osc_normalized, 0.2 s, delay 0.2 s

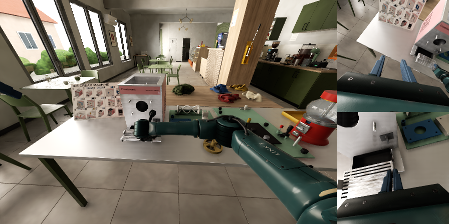R 606 -30 118, 68 -19 -71, -26 -97 0, 5. L 511 381 412, 64 0 -77, 0 -100 0, 43. Base. Camera 118 -18 531, 85 -18 -50, -20 -98 0

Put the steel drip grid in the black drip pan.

[0.156, -0.034, -0.028, 0.000, 0.000, 0.000, 1.00, 0.000, 0.000, 0.000, 0.000, 0.000, 0.000, 0.22, 0.000, 0.000, 0.000]
